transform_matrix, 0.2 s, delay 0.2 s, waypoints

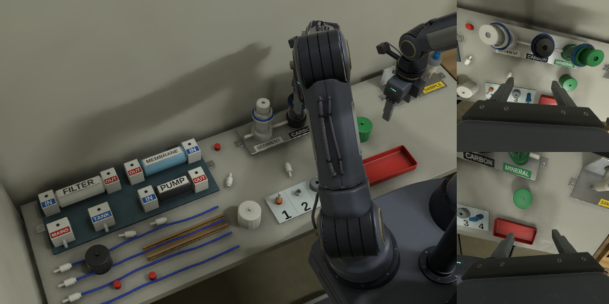R 380 -163 159, -1 -1 -100, 35 -94 0, 80. L 476 39 173, 0 0 -100, 12 -99 0, 80. Base. Camera -338 638 1281, 55 -24 -80, -41 -91 0
right matrix: 0.938 0.347 -0.007 0.380 0.347 -0.938 -0.006 -0.163 -0.009 0.003 -1.000 0.159; gripper: 0.080
left matrix: 0.993 0.122 0.003 0.476 0.122 -0.993 0.000 0.039 0.003 0.000 -1.000 0.173; gripper: 0.080
base: 0.000 0.000 0.000

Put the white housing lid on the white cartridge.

right matrix: 0.940 0.340 -0.006 0.436 0.340 -0.940 0.000 -0.123 -0.006 -0.002 -1.000 0.094
left matrix: 0.991 0.131 -0.003 0.410 0.131 -0.991 0.004 0.135 -0.002 -0.004 -1.000 0.143
